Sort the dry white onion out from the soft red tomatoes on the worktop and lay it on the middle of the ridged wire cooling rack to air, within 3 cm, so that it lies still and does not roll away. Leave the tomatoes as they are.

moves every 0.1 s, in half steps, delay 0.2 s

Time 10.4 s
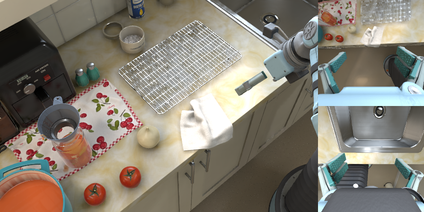C557 R628707523500600500578500563120e664668479 L549675386465590525578514561120e570634313

hold
L489504502500498500500
L474512504501494502500
L456520505502490503500
L440528505505488504500
L427532506507486508500
L424536505508484509500e483568515
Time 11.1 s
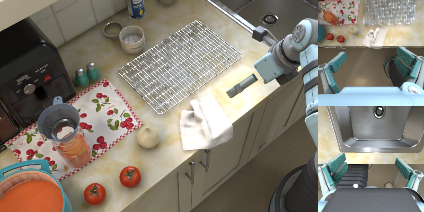C557 R628707523500600500578500563120e664668479 L538680388462589525573513567120e567640314

L420538503509482511500e490550511
L420540503512482512500e493548511
L419540501512482512500e495558512
L421540500513482514500
L419542501514482515500
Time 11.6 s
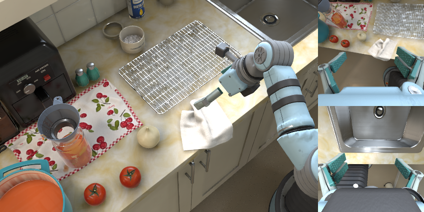C557 R628707523500600500578500563120e664669479 L518690388453584526562512577120e564655318

L418546499514482515500
L425540498512482516500
L429538498512482516500
L443530498509486516500
L460522498508490514500
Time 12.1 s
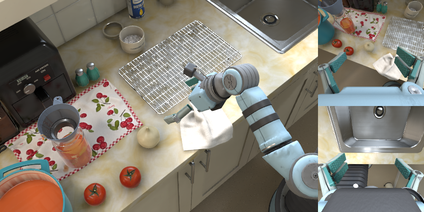C557 R628707523500600500578500563120e664668479 L497701387440575527548508587120e565674324

L477512497505492509500
hold
hold
L500500500499500503500
hold
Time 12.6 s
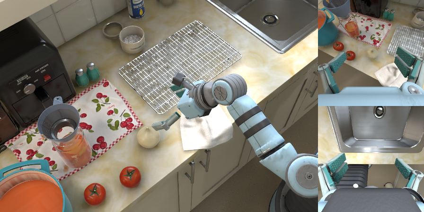C557 R628707523500600500578500563120e664668479 L492705387434571526543507590120e566678326

hold
R500508500e500510500 L501508502e500508500
R502520499e500522500 L501520502e500522500
R502536499e500536500 L500534500e499534498
R500546500e500544500 L500544500e501542497
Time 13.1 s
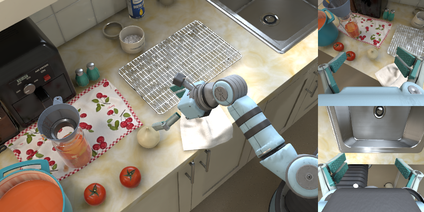C557 R628709523500600500578500563120e664670479 L492707387434570526543508590120e566680327

R500550500e500546500 L500550500e502546499
R500544500e500544500 L500544500e502542499
R500540500e500540500 L500538500e499538498
R500536500e500538500 L502536499e499538498
R500534500e500538500 L502536499e499538498
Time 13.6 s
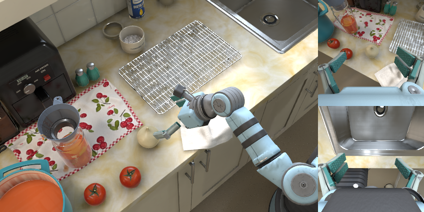C557 R628722523500600500578500563120e664682479 L492719387434570526543508590120e566692326

R502540499e500542500 L500540500e500540500
R500538500e500538500 L500536500e500538500
R501536502e500538500 L500536500e499536498
R500538500e500540500 L500538500e500540500
R502540499e500542500 L500540500e500540500
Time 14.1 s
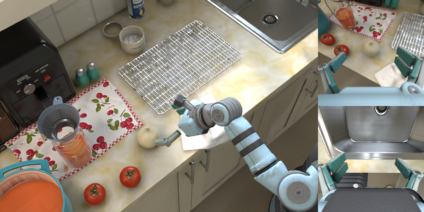C557 R628732523500600500578500563120e664693479 L492730387434570526543508590120e566703326

R500534500e500538500 L500534500e499536498
R500522500e499530503 L500522500e497530499
R500510500
L502502499
hold
